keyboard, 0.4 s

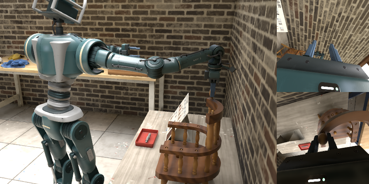R 368 427 1244, 0 100 0, -22 0 -97, 29. L 0 337 1894, 96 0 -30, 0 -100 0, 44. Base. Camera 965, 0 32 95, 100 0 0

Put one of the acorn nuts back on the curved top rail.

R> d1 f10 x28
